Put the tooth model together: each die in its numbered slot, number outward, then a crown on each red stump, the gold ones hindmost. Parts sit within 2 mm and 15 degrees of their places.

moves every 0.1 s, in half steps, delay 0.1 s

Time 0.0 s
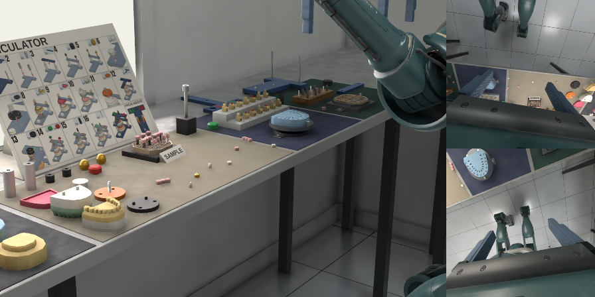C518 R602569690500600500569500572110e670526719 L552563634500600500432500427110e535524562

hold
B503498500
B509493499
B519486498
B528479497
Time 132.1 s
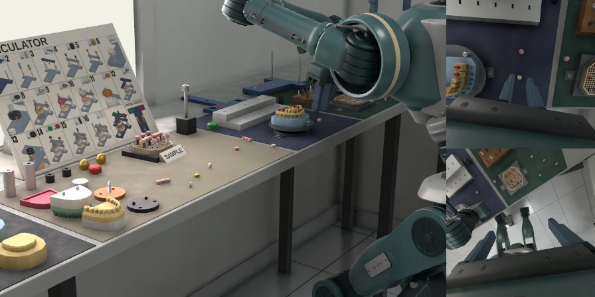C518 R609569739500600500583500556110e681526753 L563631725486598515574500567020e512555676

L496530504
L498522502
L500512502
hold
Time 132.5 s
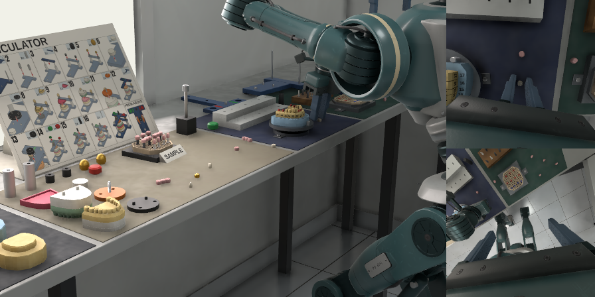C518 R609569739500600500583500556110e681527753 L562637726486598516575500566020e512558677

hold
L500500500500500500489
hold
hold
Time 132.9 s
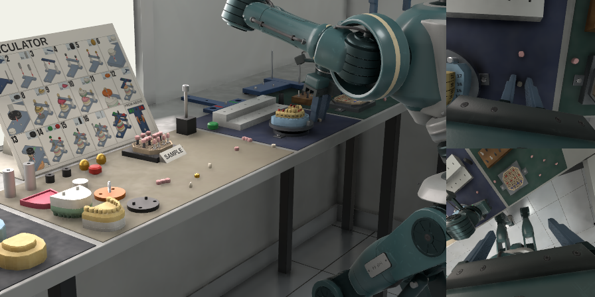C518 R609569739500600500583500556110e681527753 L562638726487598516575500566017e512558677

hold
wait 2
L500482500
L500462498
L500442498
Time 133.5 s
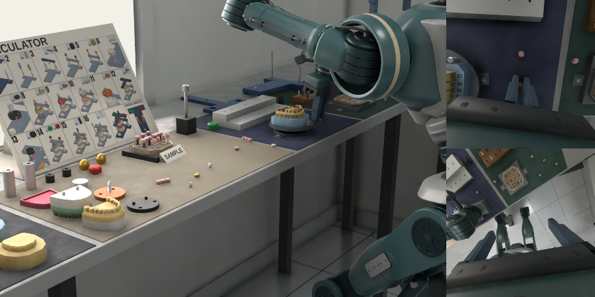C518 R609569739500600500583500556110e681527753 L562637726486598515575500566010e512557677

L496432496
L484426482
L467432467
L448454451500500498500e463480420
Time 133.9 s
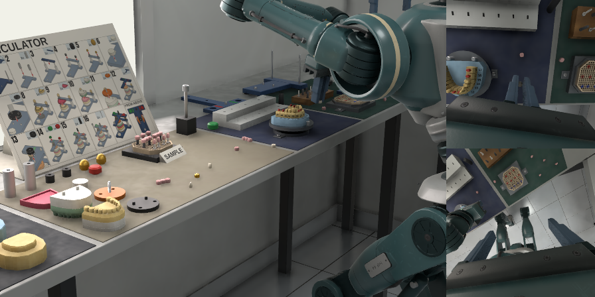C518 R609569739500600500583500556110e681527753 L561623724486598516575500566011e510551672

L437478440502498498500
L439494440502498498497
L447502447
L463508464
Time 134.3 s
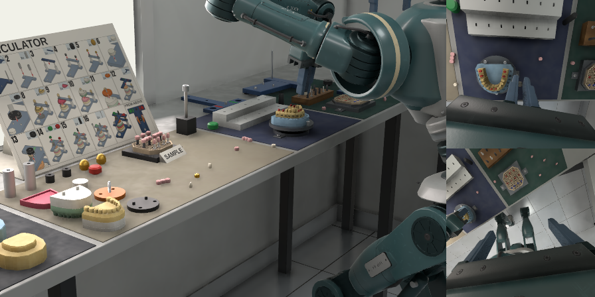C518 R609569739500600500583500556110e681526753 L549617713488598517574498567010e502550653

L478514478
L491512491
hold
L500500500
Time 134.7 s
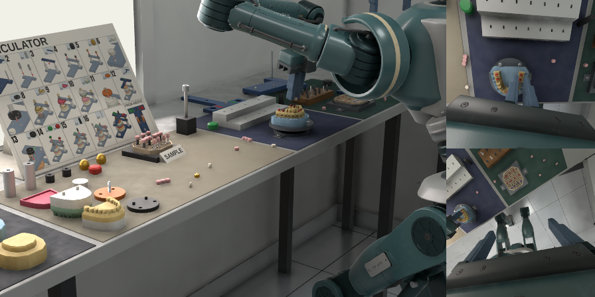C518 R609569739500600500583500556110e681526753 L544619707488598517575498567010e499553645

hold
hold
L498504502500498498500
L497506506
L497508506
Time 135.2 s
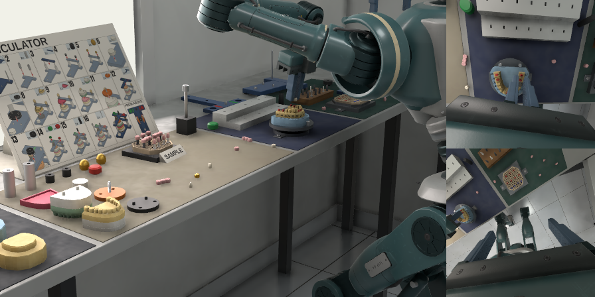C518 R609569739500600500583500556110e681526753 L544619708488598517574497567010e499553645

L500508504
L500508502
L500508500
L500504500502500500500
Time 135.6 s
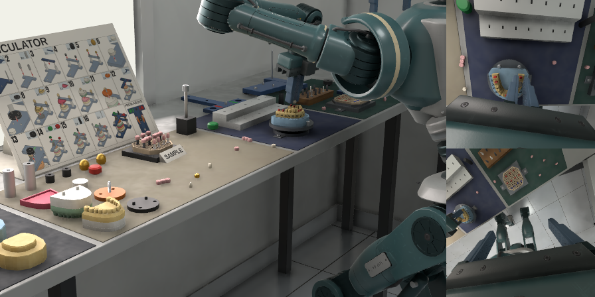C518 R609569739500600500583500556110e681526753 L543621708488598517574497567010e499554646

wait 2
L500500500
L500502500
L500506500
L500508500
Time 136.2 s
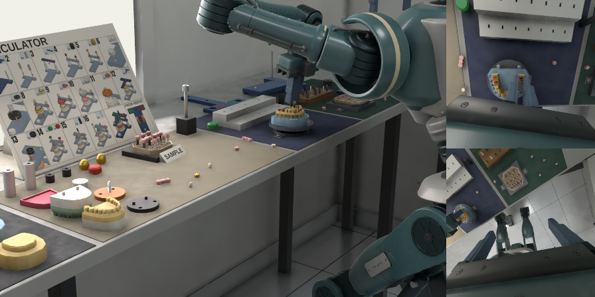C518 R609569739500600500583500556110e681526753 L543621708488598518574497567010e498554646

L500508500
L500508500
hold
hold
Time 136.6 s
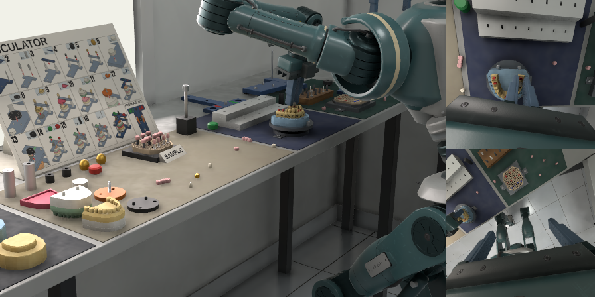C518 R609569739500600500583500556110e681526753 L543622709488598518574497567010e498555646

L500506500
hold
hold
L500502500
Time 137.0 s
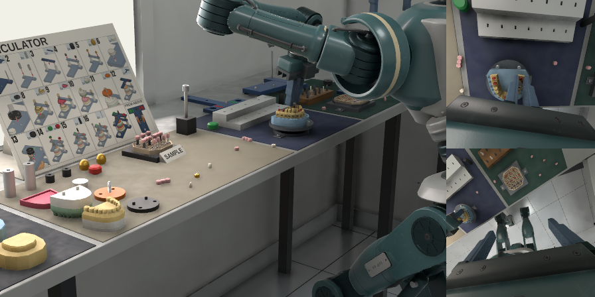C518 R609569739500600500583500556110e681526753 L543623709488598518574497567010e498555646

L498498500502498500500
L498496500506498505500
L500494498511500509500
L502496498515500513500e504486498
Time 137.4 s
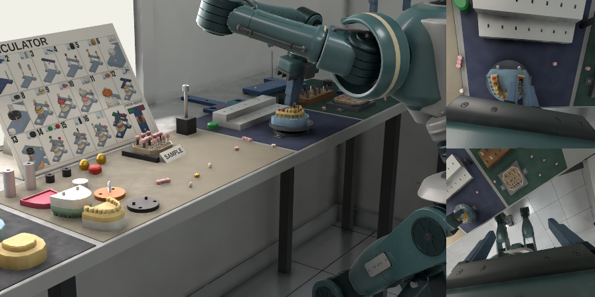C518 R609569739500600500583500556110e681526753 L543622709487597519573496568010e498555646

L502498498515500513500
L502498500509500509500
hold
hold
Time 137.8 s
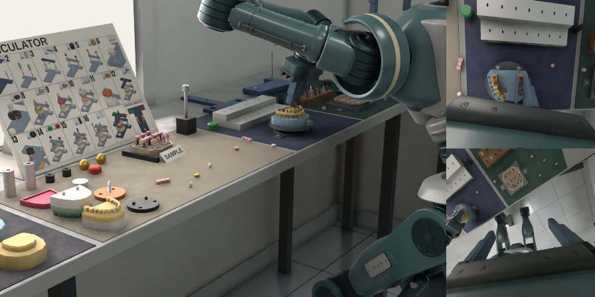C518 R609569739500600500583500556110e681527753 L544622708479594528574496567010e499553646

L498500500
hold
L498502502
L500504502
L500506500
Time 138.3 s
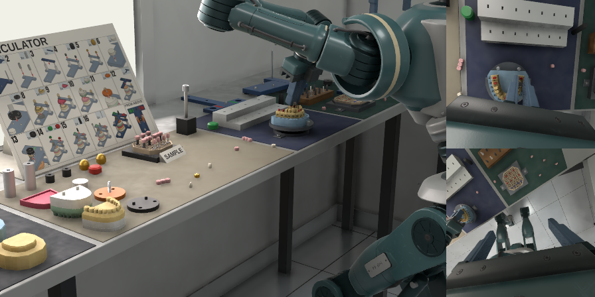C518 R609569739500600500583500556110e681527753 L543622708479594528574496567010e499553646

hold
L500504500
L500504500
hold
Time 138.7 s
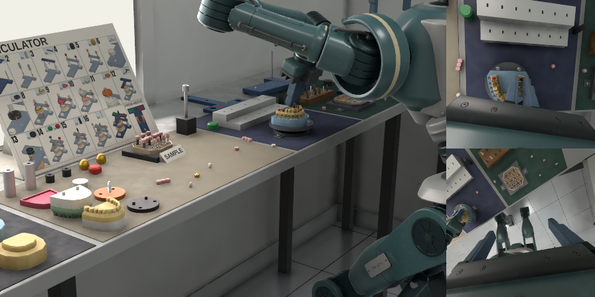C518 R609569739500600500583500556110e681527753 L543623708479594528574496567010e499553646

hold
hold
L500500500500500500506
hold
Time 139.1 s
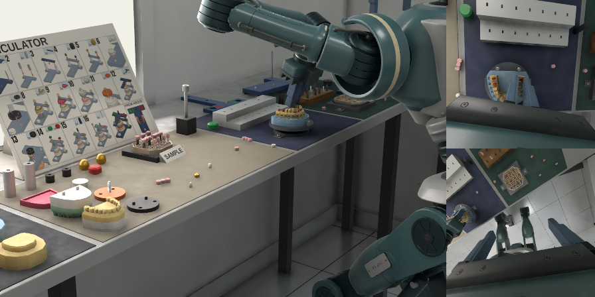C518 R609569739500600500583500556110e681527753 L543623708479594528574496567010e499554646

L502500500
hold
L500490500500500500516
L496472502
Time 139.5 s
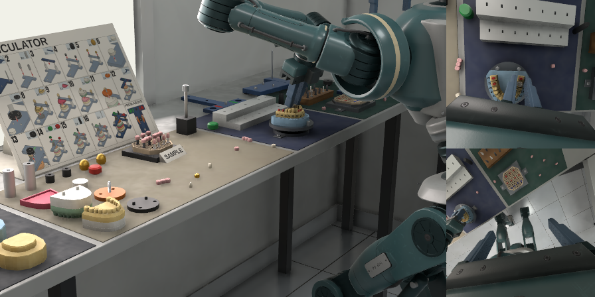C518 R609569739500600500583500556110e681527753 L544623708479594528574496567016e499554646

L477466510502494502500
L446476521502486502500
L417490530502480504500
L398500537503476506500e494510481
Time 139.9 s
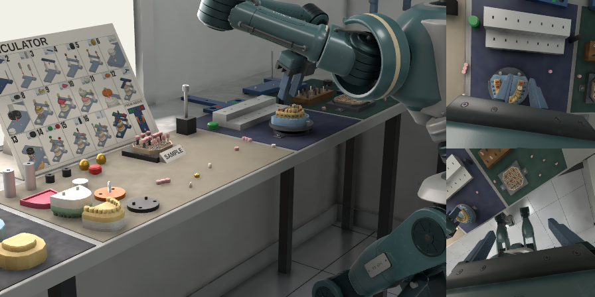C518 R609569739500600500583500556110e681527753 L538618711477593528571496571032e499552643

L392504540503474506484e495508487
L392504540503474506500e496508496
L392504540503474508503e497510506
L392504542503474508500e499508514
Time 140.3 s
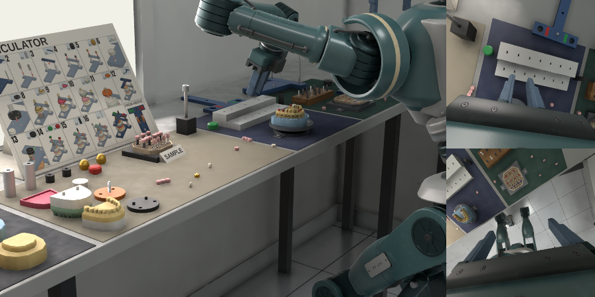C518 R609569739500600500583500556110e681527753 L517618718469592525557498582020e498555640

L392504542503474508500e500508520
L392504540503474506500e503506528
L392504540503474508500
L392504542503474508500
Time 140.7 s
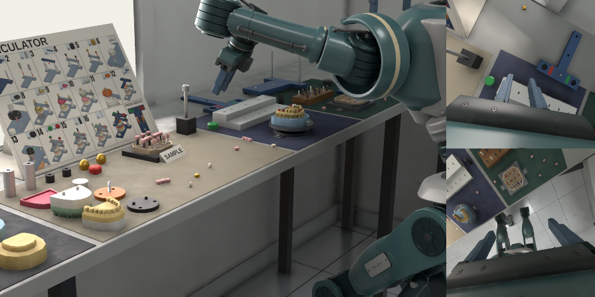C518 R609569739500600500583500556110e681526753 L494619727460589519541499591032e498556644

L394504542501474508500
L394504542501474508500
L394504540501474508500
L394504540501474508500
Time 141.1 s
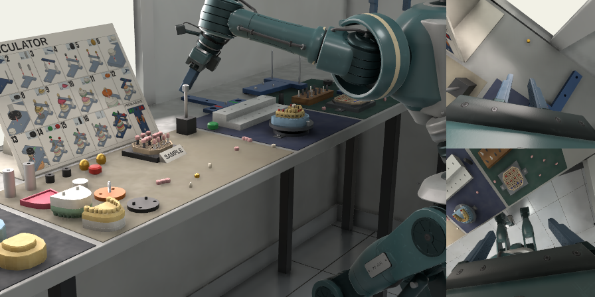C518 R609569739500600500583500556110e681527753 L471620735452587511523500597032e500559655

L406514537501476508500
L425530533501482506500
L448542523502488504500
L475542512
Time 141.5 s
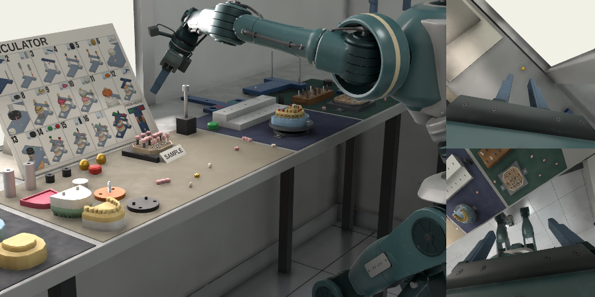C518 R609569739500600500583500556110e681527753 L451623742447585503506501600032e505566670

L493532505500498502500
L500516504500500502500
hold
hold
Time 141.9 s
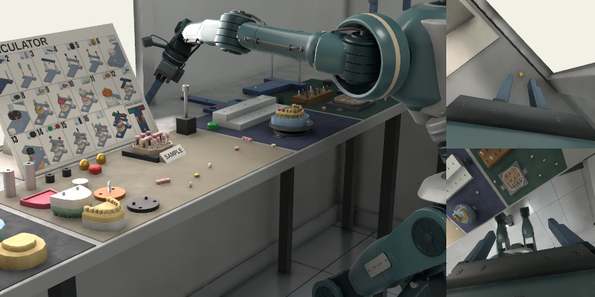C518 R609569739500600500583500556110e681527753 L447630744446584501503501600032e507571675

L500500500
L494504499500500500488
L486512501500502500500
L480524502500504500500
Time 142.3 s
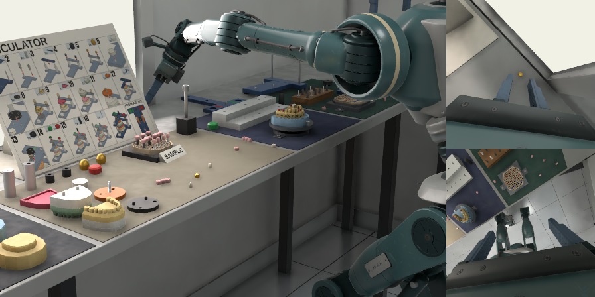C518 R609569739500600500583500556110e681527753 L447630744445584501503500600029e507572675

L476530502502504500500
L478528500
L486524501
L494516501
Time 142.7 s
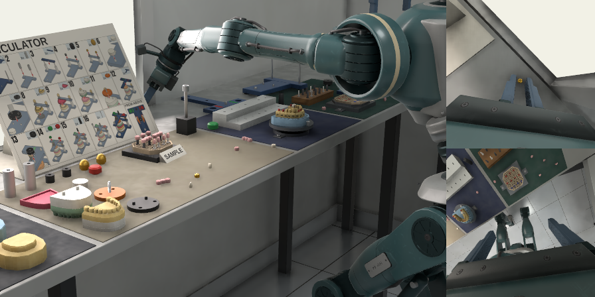C518 R609569739500600500583500556110e681527753 L442635744446584503505500600020e509576678

hold
L498502500
L500502500500500500489
hold
